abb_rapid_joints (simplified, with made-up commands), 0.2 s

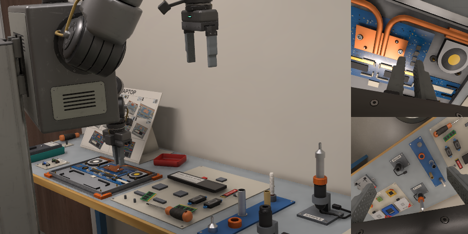R joints 153 13 -126 128 -38 37 -156, 368 -113 1292, 0 0 -100, 0 100 0, 110. L joints 71 76 -119 102 -44 -14 -44, 318 541 858, 1 2 -100, 41 -91 -2, 14. Torso joints 879. Base. Camera -189 -1300 1457, 37 90 -23, 92 -39 -6
T_ROB_R: MoveAbsJ [152.6,12.5,-126.1,128.5,-37.6,37.4,-156.1], v10, fine, tool0;
T_ROB_R: g_MoveTo 110.0;
T_ROB_L: MoveAbsJ [70.8,75.9,-118.6,102.0,-44.2,-14.5,-44.0], v10, fine, tool0;
T_ROB_L: g_MoveTo 14.4;
Set_torso [878.6];
Set_base [0.0,0.0,0.0];

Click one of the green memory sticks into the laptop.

T_ROB_L: MoveAbsJ [69.9,74.0,-117.2,105.4,-46.2,-18.6,-29.4], v150, fine, tool0;
T_ROB_L: g_MoveTo 54.4;
